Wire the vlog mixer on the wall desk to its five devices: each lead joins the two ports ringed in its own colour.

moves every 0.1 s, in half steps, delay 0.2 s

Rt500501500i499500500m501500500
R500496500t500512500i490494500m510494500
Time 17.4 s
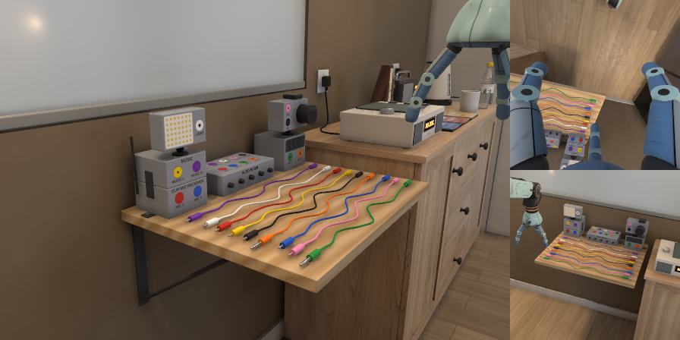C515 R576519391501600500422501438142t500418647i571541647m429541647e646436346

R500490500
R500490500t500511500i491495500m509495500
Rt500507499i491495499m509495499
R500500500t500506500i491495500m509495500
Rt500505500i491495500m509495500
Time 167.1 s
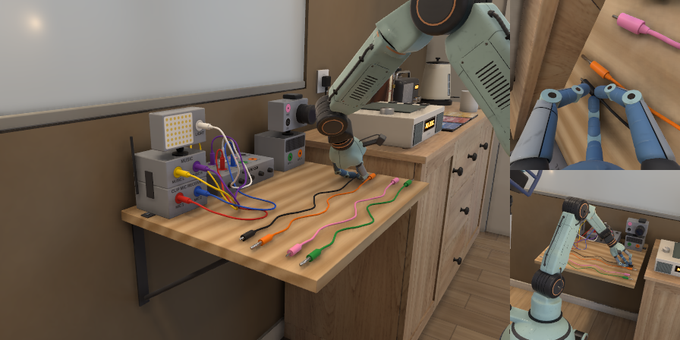C515 R570580529541573555457568441008t500482647i509503643m491503644e583479442

R498470496
R497464498
R495460496
R496462495
R497478498
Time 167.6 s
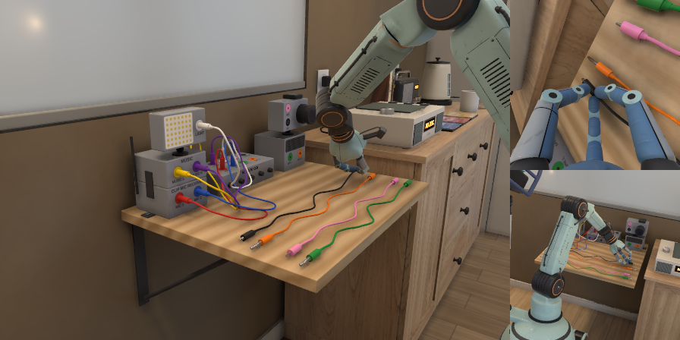C515 R570574529541573555457568441008t500483647i509503643m491503644e585476439

hold
R500500500
hold
hold
hold
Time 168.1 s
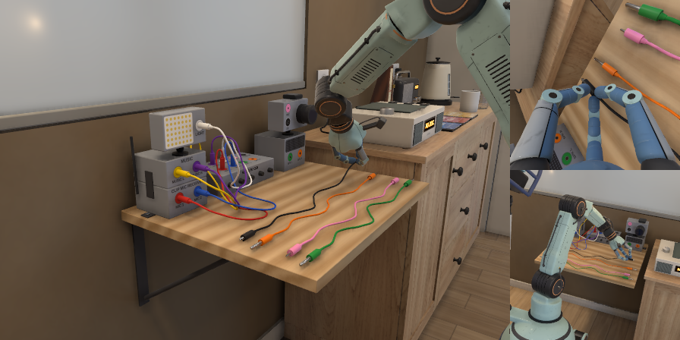C515 R569569528541573555457568441008t500483647i509503643m491503644e586475437

R498482499504492501500
R496462495509482502500
R492458494510468500500
R487466497511458499500
R480468500512452497500
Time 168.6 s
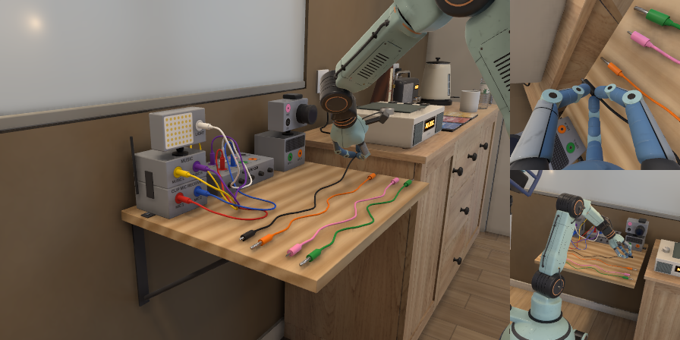C515 R569564527535571561462571440008t500483647i509503643m491504644e589472433

R475468503511448496500
R472468504511446496500
R469470504509444495500
R468470506508444493500
R467468507507446491500
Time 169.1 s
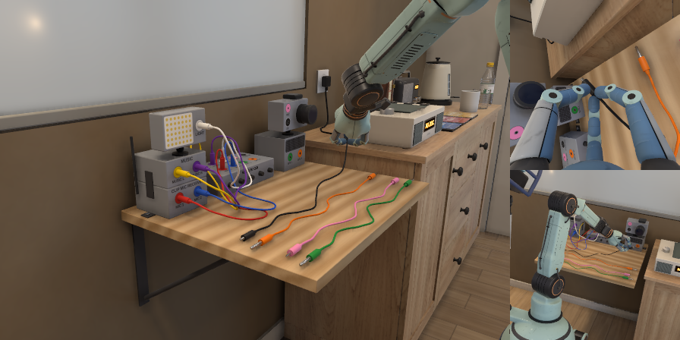C515 R561555528503563578495578437008t500483647i509503643m491504644e598465423

R465470506506446489500
R463468509505444486500
R463472512504448485500
R460474512503450482500
R462480516502454481500
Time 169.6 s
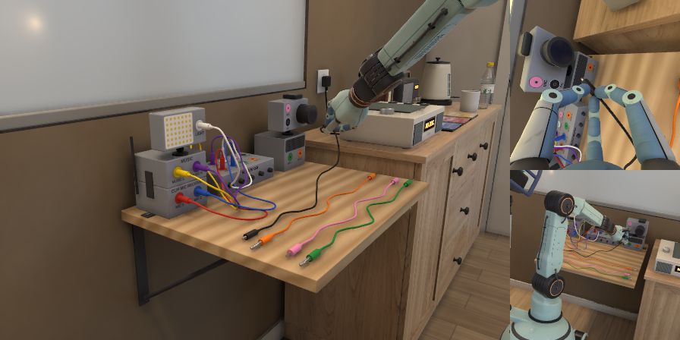C515 R550547530470561574535579449008t500483647i509503643m491504644e602463418

R465488519499458482500
R467498523499466484500
R469502524500474487500
R474504520501486493500
R482504514
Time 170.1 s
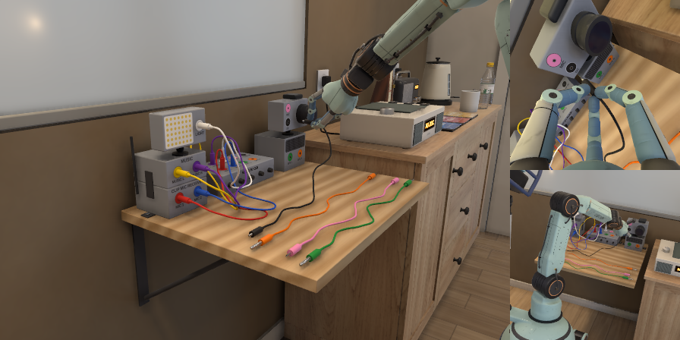C515 R540544535455567559563571468008t500483647i509503643m491504644e599465425

R489502507502498501500
R494502505
hold
hold
hold
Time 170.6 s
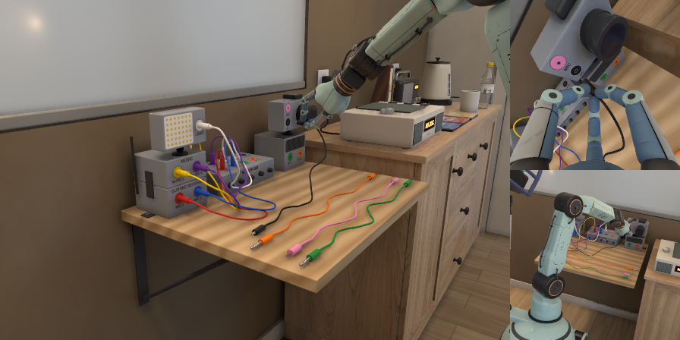C515 R537545537453567557566570472008t500483647i509503643m491504644e597468429

R495500506492498504500
R489500514484498508500
R487498517483498509500
R486498515483496509500
R489500511489498507500
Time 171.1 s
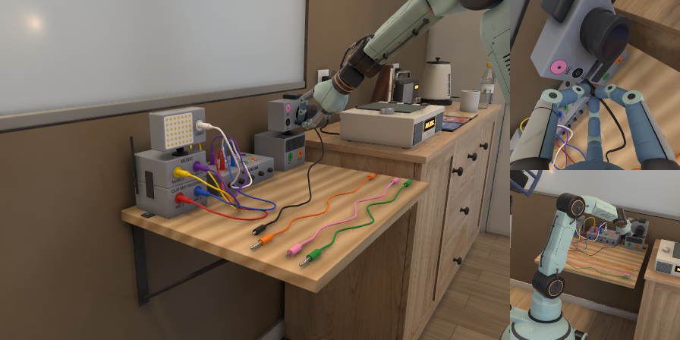C515 R535545539450570551563570467008t500483647i509503643m491504644e596469432

R491504508495500504500
R489504504
R489504504499500502500
R494502505498500503500
R494498505498500503500
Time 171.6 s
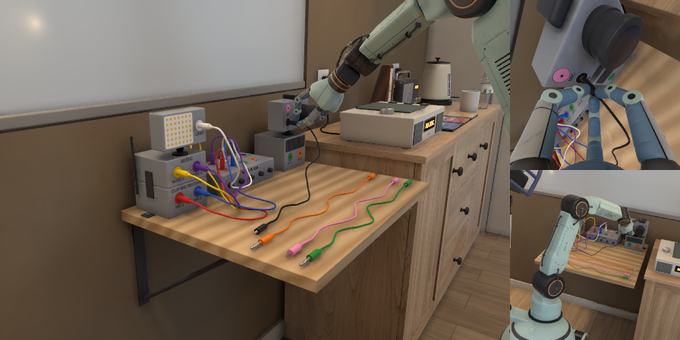C515 R532546542447571546561570462008t500483647i509504643m491504644e595471437

R492496507498500503500
R492498507
hold
hold
R495500504m506497497
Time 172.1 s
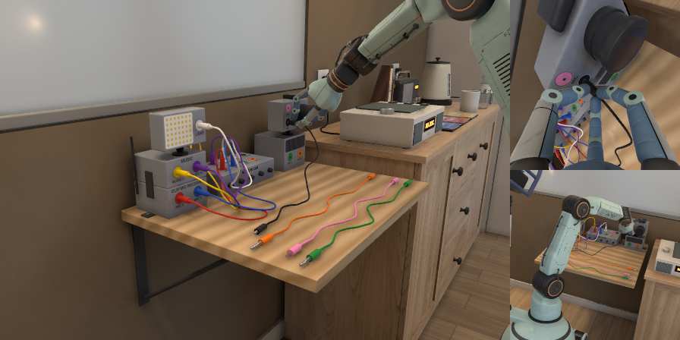C515 R531546542445571544559570461010t500483647i508506644m491506644e594472439

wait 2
R492500504
R489498507
R487498510
R484500511
R485500509
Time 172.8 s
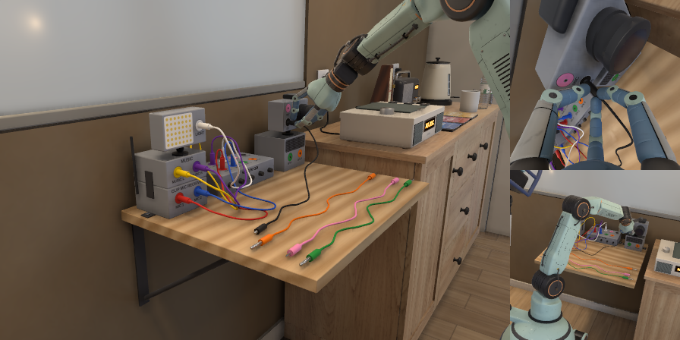C515 R530545543445571544559570461011t500483647i508508644m491507644e594473439

R485500509
R483502512
R482504514i495494498
hold
Rm505494498
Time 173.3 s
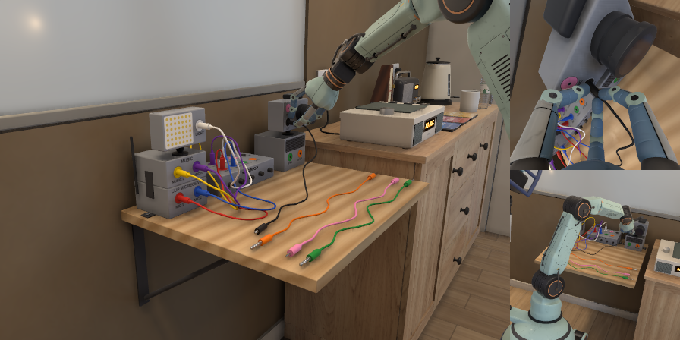C515 R529544544445571544560570461013t500483647i508511644m491510644e594473441

hold
hold
R491504505500500500500i506499503m495499503
R501500498i507499504m494498503
R513492487500502500500i508499504m493498503
R525484474499506502500i507497503m494497502
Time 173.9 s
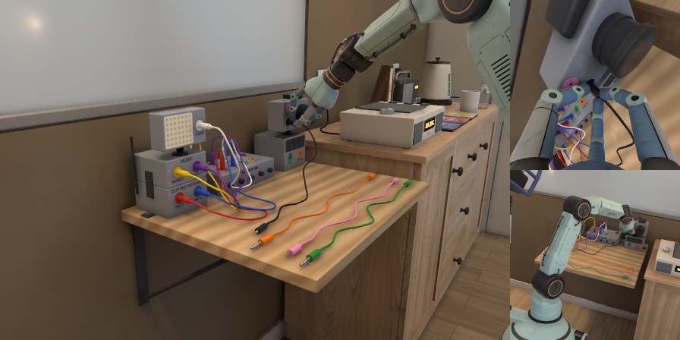C515 R529544544446572544560569461015t500483647i509512644m491511645e594473441

R527482452495514509500i502497500m499499500
R517488435488524519500i499498499
R503500434478538531500m502500499
R494508442471550541500i498500499
R490512451469554544500
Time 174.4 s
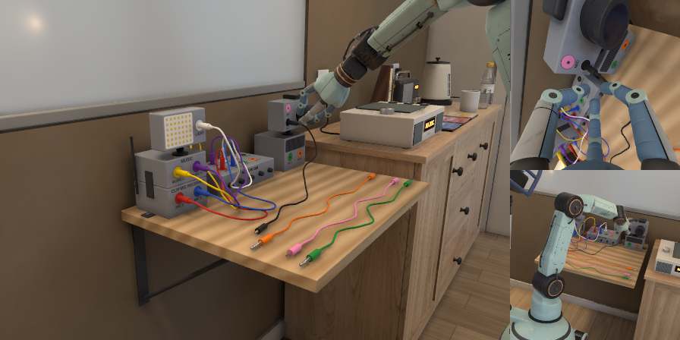C515 R534541532445569547546572448019t500483647i516508647m485509647e598467430

R488510453469554544500
R487510455467554543500
R487512455465554541500
R485514453463556542500
R485514453464554540500
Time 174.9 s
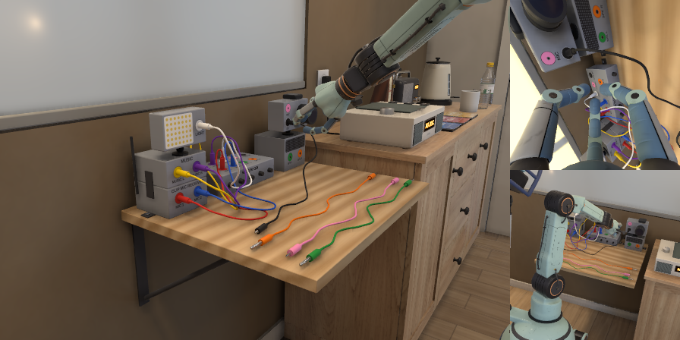C515 R531544519445561557481557420018t500483647i515508647m485508647e602463418

R486514456463552537500
R486514456463552535500
R486514456462552533500
R484516455459554534500
R484516455457554533500
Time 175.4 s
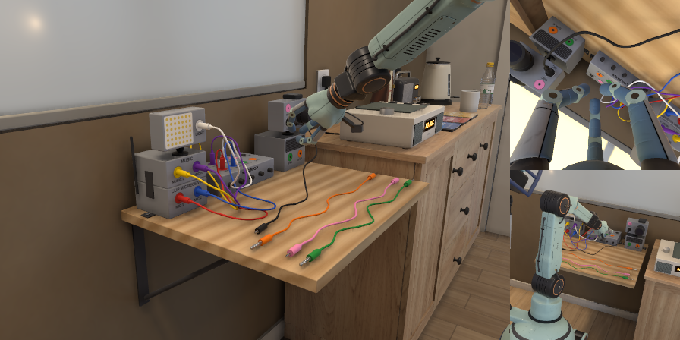C515 R528546508452562562431518430018t500483647i515508647m485508647e605462413

R483516457458554531500
R483514457457556530500
R485514458455558529500
R486514459453556525500
R485514461452556523500
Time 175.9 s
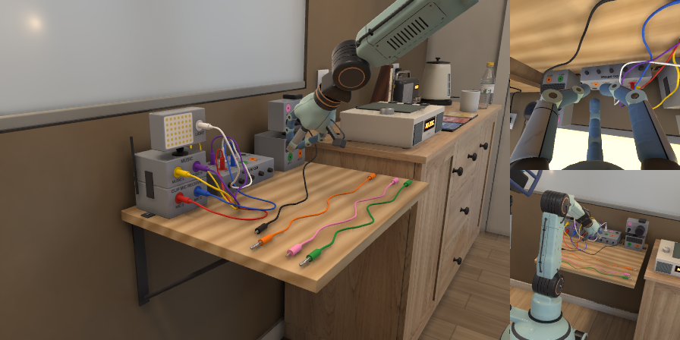C515 R524551494465575556406468484018t500483647i515508647m485508647e605462413

R485514461453556522500
R487514462453558519500
R487516462451558518500
R487516465451556515500
R488514466447556512500
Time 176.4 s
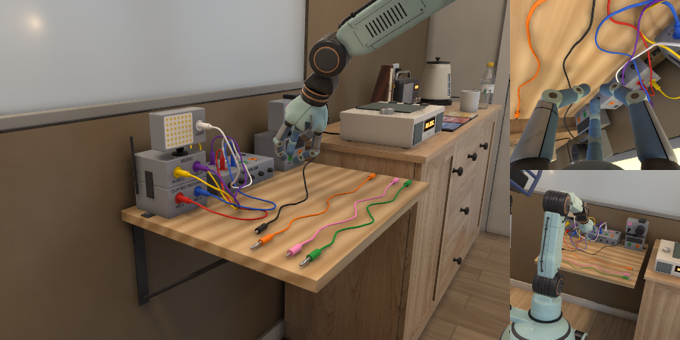C515 R520556483474590536425458551018t500483647i515508647m485508647e602463416

R486514466447558510500
R487516467447556507500
R488518466445554506500
R489516469444554504500
R489516469443552502500
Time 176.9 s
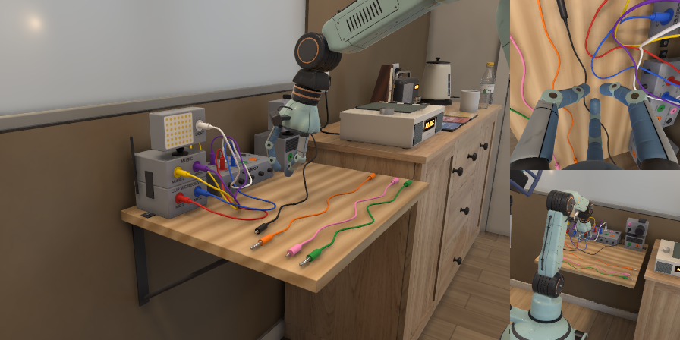C515 R517560472476597502470491595018t500483647i515508647m485508647e595466421

R490518470440552499500
R490520470440550496500
R490518470442544496500
R489520469445538496500
R490522467454528495500
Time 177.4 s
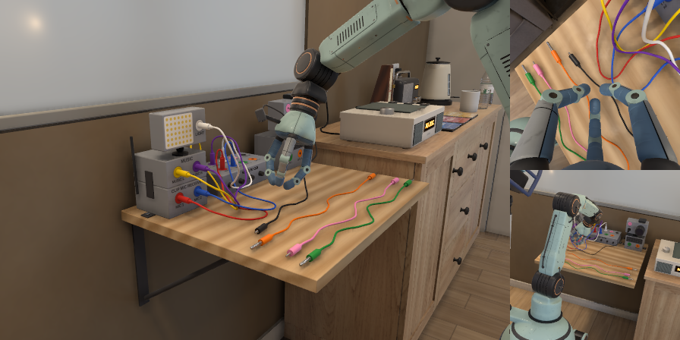C515 R514564462469588463519544588018t500483647i515508647m485508647e589470429

R487526467461520495500
R488522473474510495500
R492518481487502497500
R494512488496498499500
R496508495498498499500
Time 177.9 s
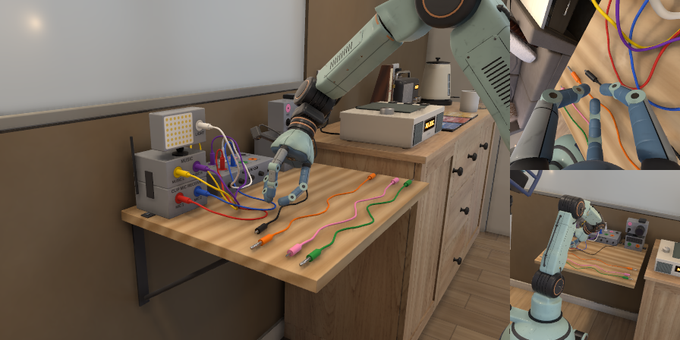C515 R510570453463573442537569562018t500483647i515508647m485508647e583476437

R497504498
hold
hold
R495508491
R487516480502498501500
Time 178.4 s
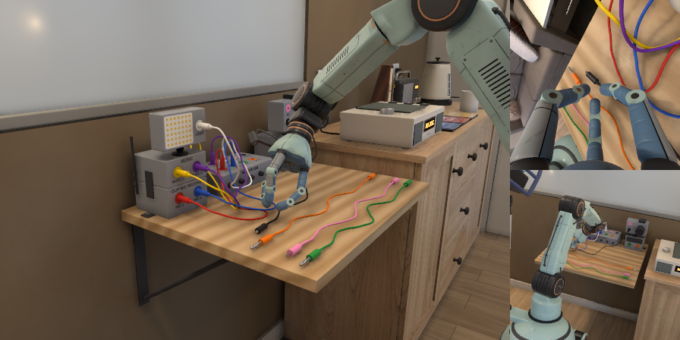C515 R510571452464572440537569562018t500483647i515508647m485508647e581477438

R486522476504496501500
R486524476
R487526480500498500500
R491526488498498499500
R496522495497498498500
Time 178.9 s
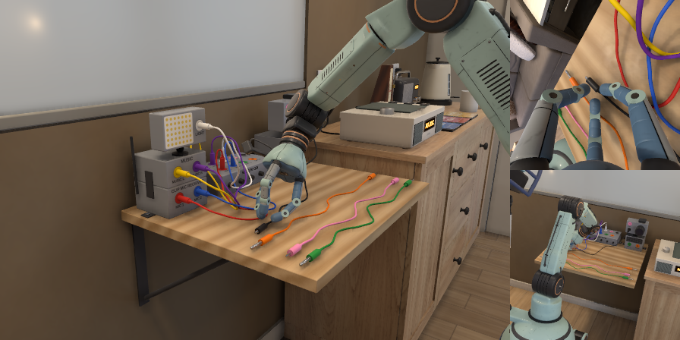C515 R506576446465573441536568564018t500483647i515508647m485508647e579478437

R498516499
R500512500
Ri501504501m499504501
R500508497i501505502m499506502
Ri501506502
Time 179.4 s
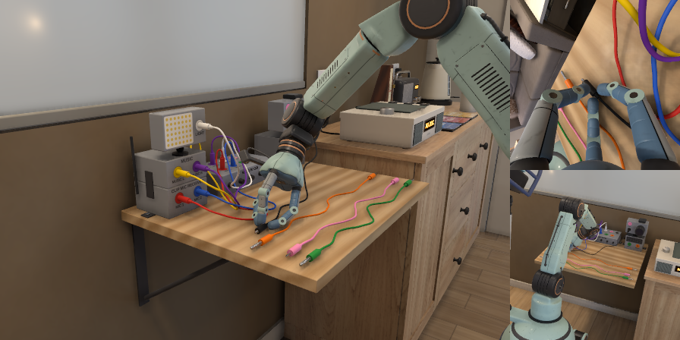C515 R506580446466572440536569563015t500483647i514504645m486504645e577481438

Ri491499499m509499499
Ri487496493m513496493
hold
Ri493500496m507500496
Ri494501498
Ri494501498
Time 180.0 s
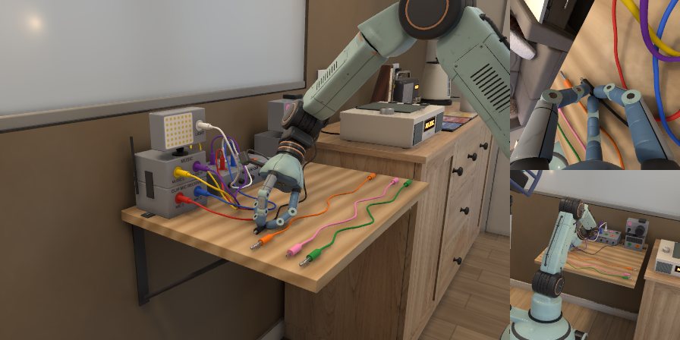C515 R506581445467572440536569563007t500483647i509501643m491501643e576481439

Rt500499500m507500497
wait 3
R502492501t500501500m509499496
R500480503t500502500m510498495
R502470504i492499496m511497494
R504464505t500501500i490498495
R504460505t500499500i489497494
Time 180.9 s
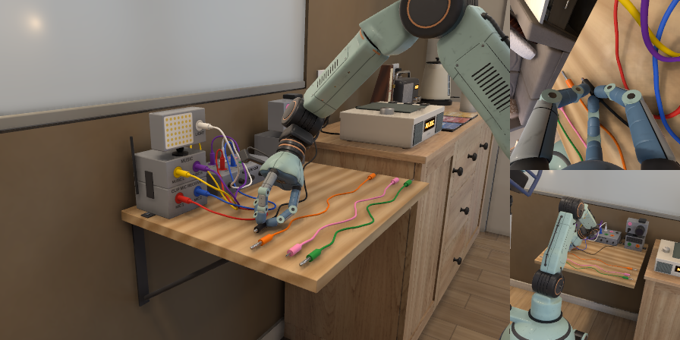C515 R506579446466572440536569563007t500483647i509502643m492502643e577480438

R502462504
R500478503
hold
hold
R515480504503502502500
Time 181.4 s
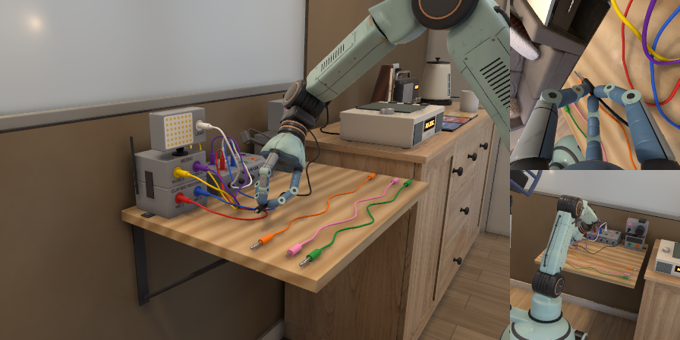C515 R506570447466572440536569563007t500483647i509502643m492501643e580477436

R529462512509504505500
R534456534521502509500
R533460556533498513500
R524464567541490516500
R515464572546484515500
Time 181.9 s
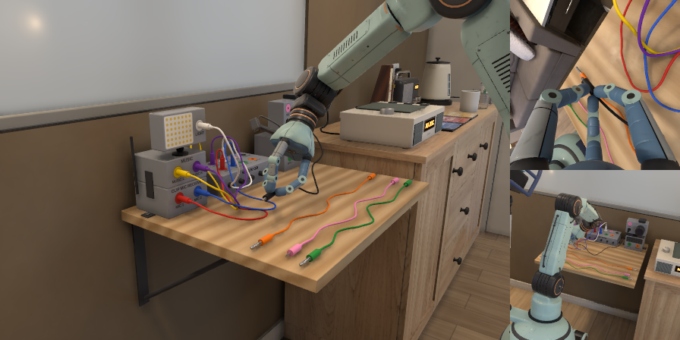C515 R511563451462576447534565568007t500482647i509502643m492501643e587472431

R507468576550482514500
R501470577549480512500
R497470579550478511500
R495474582549478508500
R492476582551478506500
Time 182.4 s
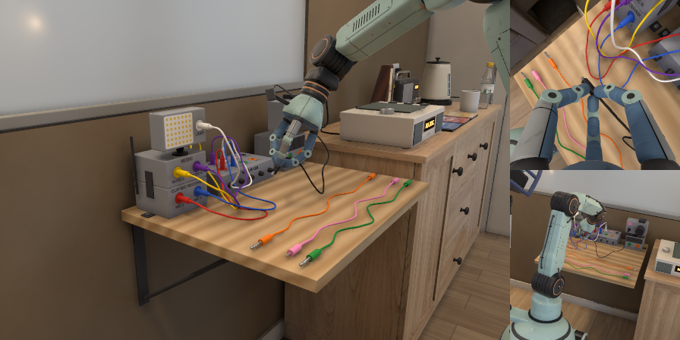C515 R515554471456586475515534593007t500482647i509502643m492501643e594467426

R488476584550476504500
R484480586550476501500
R483484588548474500500
R478486587548474497500
R474488589549474495500
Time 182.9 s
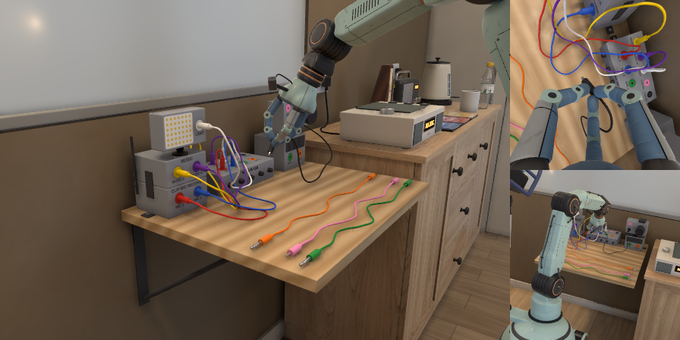C515 R512548496454588506491488599007t500482647i509501643m492501643e593468427

R471492589548474494500
R470496588546474493500
R467500586546474490500
R462504585546474490500
R460514578540476491500
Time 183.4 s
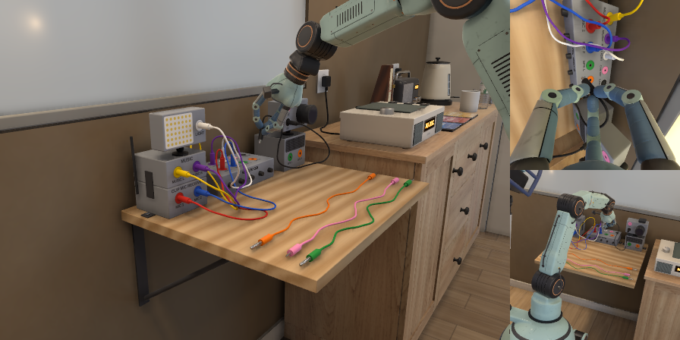C515 R505544521453582532465449579007t500482647i509501643m492501643e587473435

R460524565532480492500
R466534544519486492500
R473542525508494496500
R483536512501498498500
R492524504
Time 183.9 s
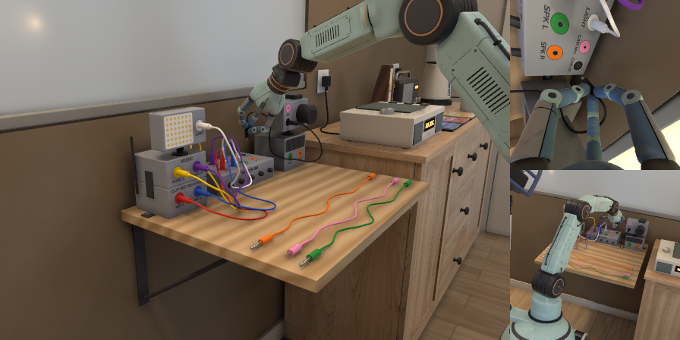C515 R495549540452574547446433551007t500482647i509501643m492501643e579484446

R496514502500500500500
R497508500
hold
hold
hold
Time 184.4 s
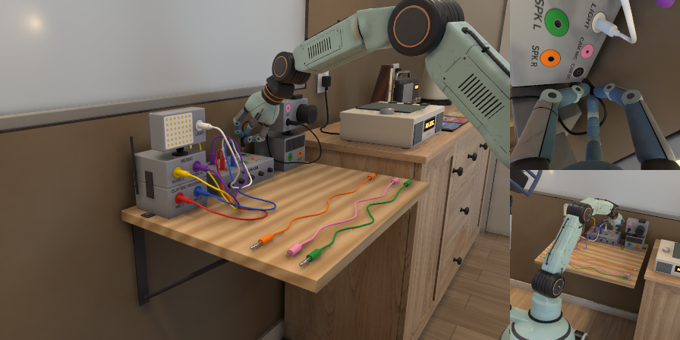C515 R492555542452574547445433549007t500482647i509501643m492501643e576487449

R500506497498500499500
R498512496495500496500
R497514500
R498514503
R499510504
R499508504
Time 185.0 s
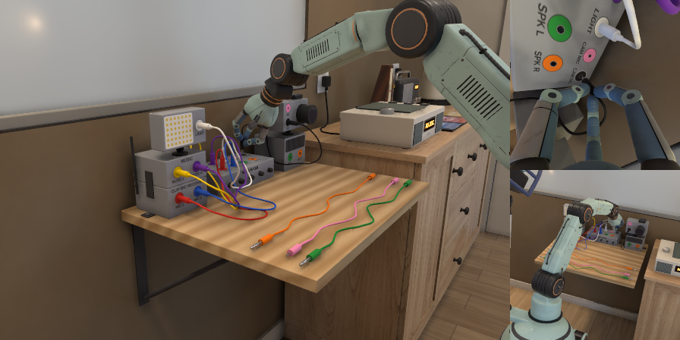C515 R492557542453576545444435551007t500482647i509501643m492501643e575489449

R502508501
R501508498
R501510498
R501512498
R501512498
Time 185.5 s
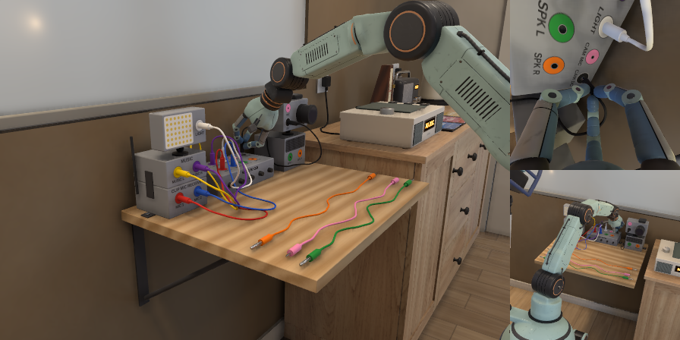C515 R492559542453576546444435551007t500482647i509502643m492501643e575489450

hold
R498508499
hold
hold
R501512498
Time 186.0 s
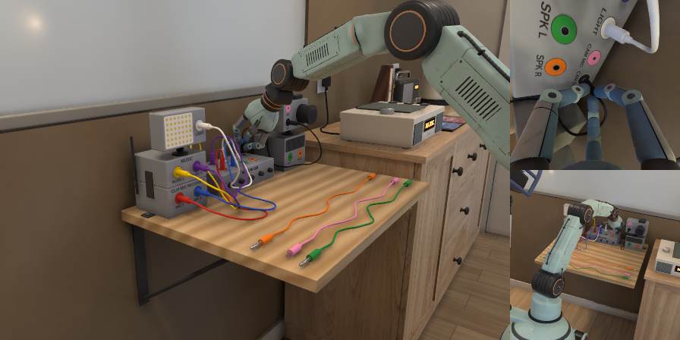C515 R492560542453575546444434550008t500482647i509502643m491502643e575489450

R501516498
R501520498
R501522498
R500524500
R500522500
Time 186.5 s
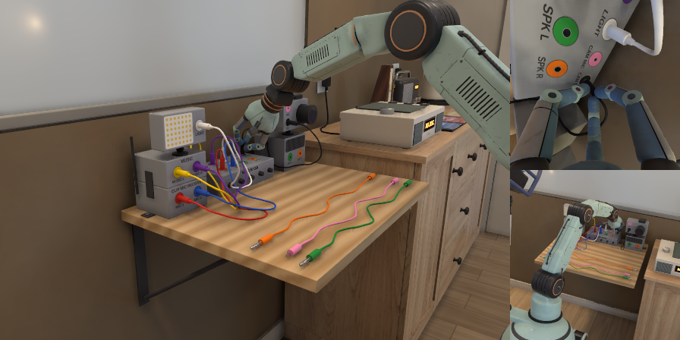C515 R492561542453575546444434550008t500482647i509503643m491503643e575489450

R500522500
hold
Ri491495495
R498520499
Rt500501500i507504504m493504504
R500510500498500499500i508504504m492505504
R498498499500500500500i509504504m491505504
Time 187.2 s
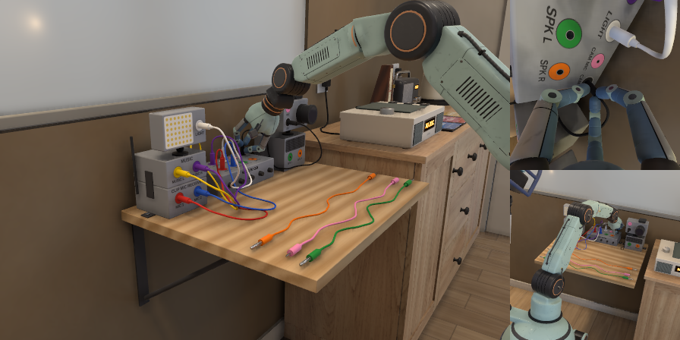C515 R492562542452575546445434550009t500482647i509505643m491505643e575489450

R496476495502498501500i507503503m493503503
R494454485505496504500i501500501m498501501
R485436471509490502500i498499500m501499500
R482430458515482494500i497498499m502499499
R519438446522472474500m504500499
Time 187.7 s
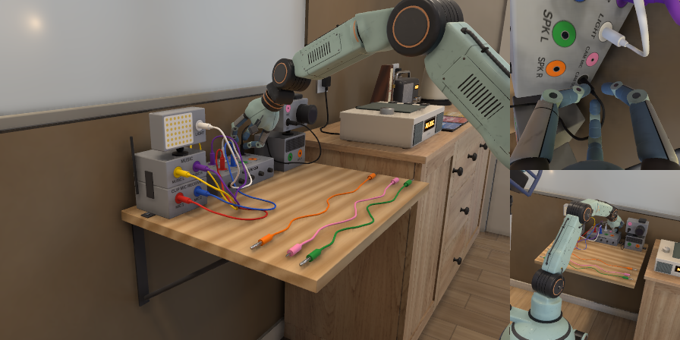C515 R492558541451574546444433549022t500483647i517510648m483510648e576487448

R564456441528464454500m503500499
R594480447528460441500
R608502455526460437500
R612514463523462434500
R614522467520462432500
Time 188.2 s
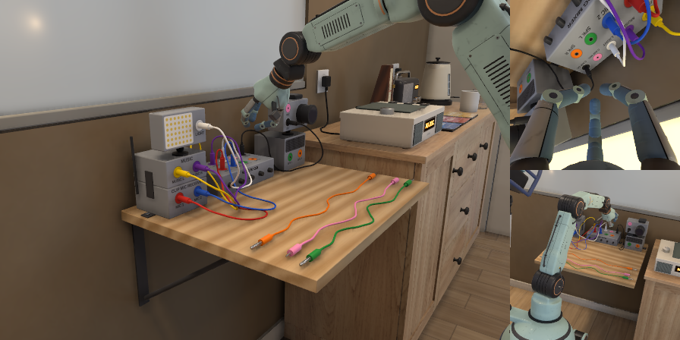C515 R502544526460577550417447515018t500483647i515508647m485509647e585474435

R610528472515462431500
R610532476514462430500
R610538476511462427500
R606540478507462429500
R605544482504462430500
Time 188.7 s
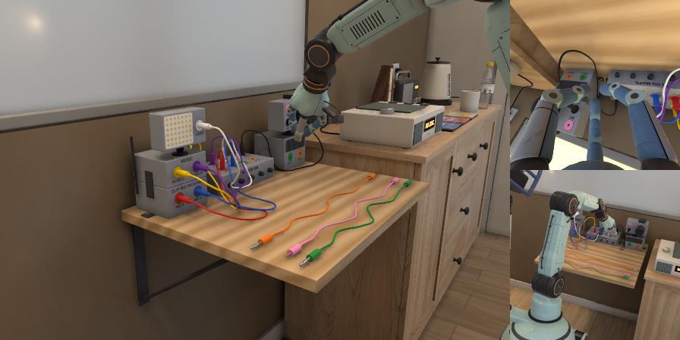C515 R533550518490583555404506474018t500483647i515508647m485509647e594467424

R599544486501464430500
R591546490499468433500
R582546495495474441500
R565544505493484457500
R551542512493494469500
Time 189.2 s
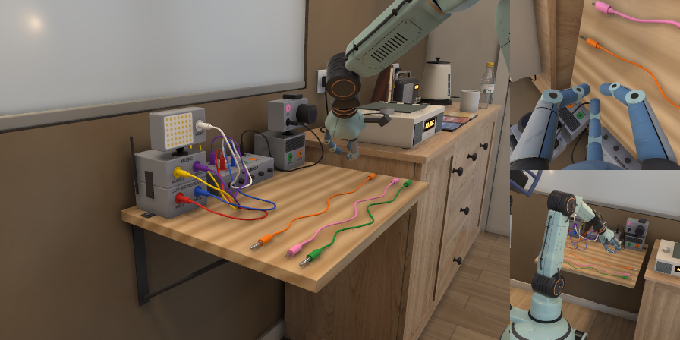C515 R561561513522576561441560446018t500483647i515508647m485509647e596466422

R532532514495500484500
R514520511498502493500
R507512508500502497500
R504506505500502497500
hold
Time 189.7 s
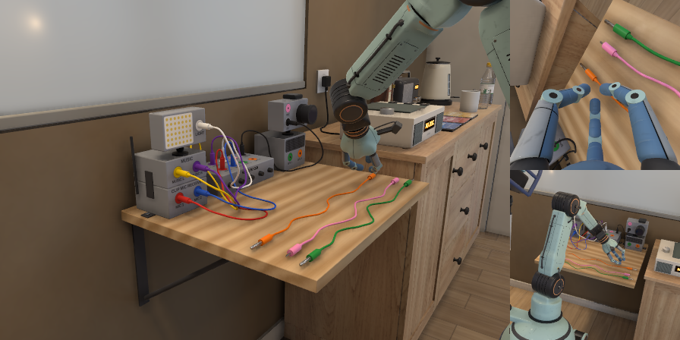C515 R573570516536572559461569439018t500483647i515508647m485509647e592469428

R500500500
hold
hold
R504508511502502501500
R508518522
R514524528502504501500
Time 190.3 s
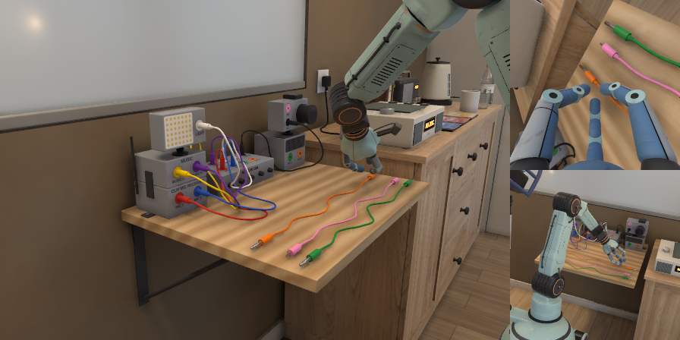C515 R574570517538572558461570440018t500483647i515508647m485509647e591469429

R516526528500504503500
R513526523500504500500
R509526515
R504522508497502498500
R500516503
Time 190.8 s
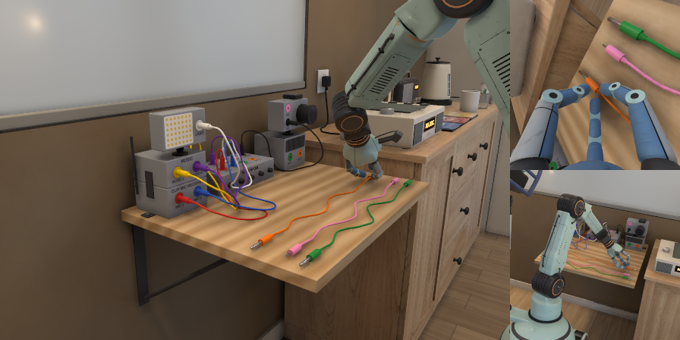C515 R577577523539572558458570442018t500483647i515508647m485509647e588473435

R500512500i500502500
Rm499503501
Ri501505501m498505502
Ri501506502m498506502
Ri491498499m509498499
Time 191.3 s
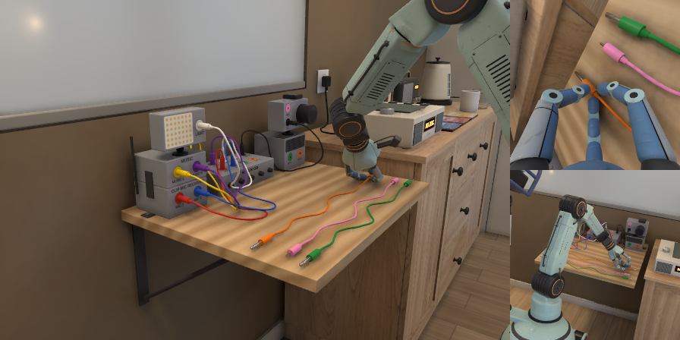C515 R578580524540572557458569441014t500483647i514504645m487505645e587474437

Ri487496493m513495493
hold
Ri493500496m507499496
Rt500499500m507501497
Ri494501498m507500497
hold
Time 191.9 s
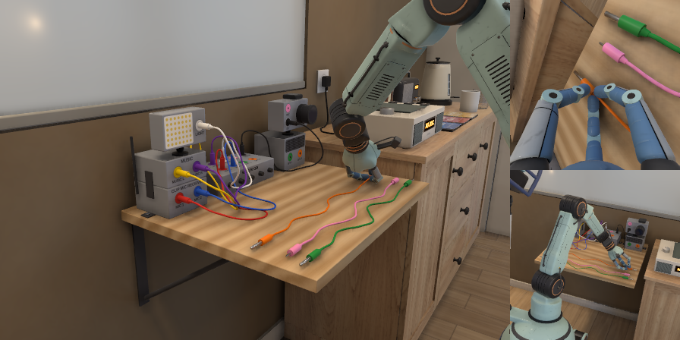C515 R578580524540572556459569441007t500483647i509502643m492502643e587475438

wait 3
R498492499
R497480498
R498470496t500501500i493500497m508498496
R498464496m509497495
R495460496m510497494
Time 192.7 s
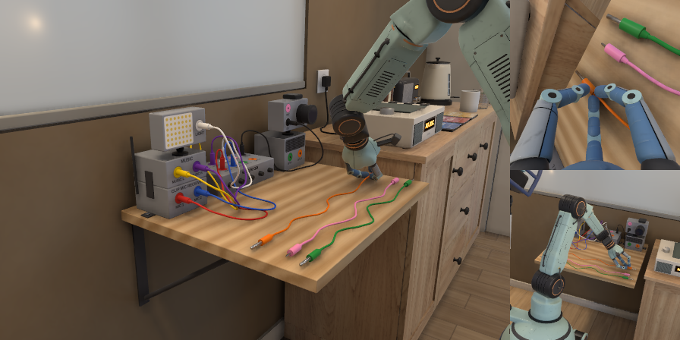C515 R577578524540572556459569441008t500482647i509503644m492502643e587474437

R495462496m511497494
R500478497
Ri493499497m511497494
R500500500
hold
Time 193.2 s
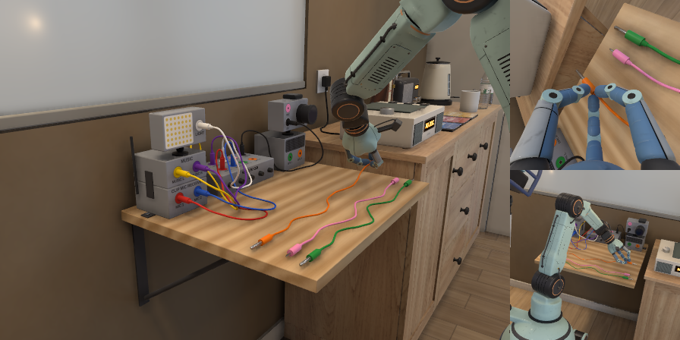C515 R577569523540572556459569441007t500483647i510503644m493501643e591471432

R500496500500498500500
R498480499502490501500
R496466499505482504500
R491468508503470502500
R484480518501458498500
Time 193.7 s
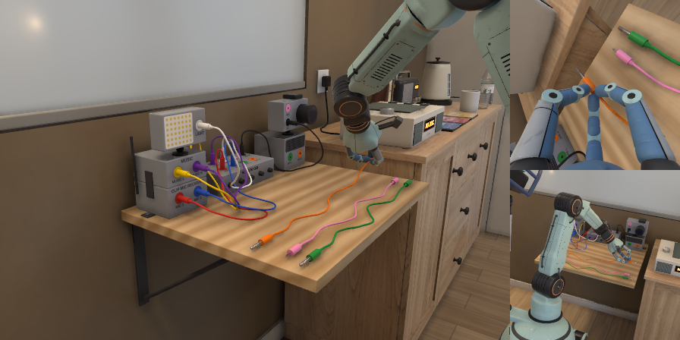C515 R576568523538572558460569440006t500483647i510503644m494501642e592470430

R479492527501450496500
R476500532501446496500
R473504535502444494500
R473506535502444491500
R475508536502444491500
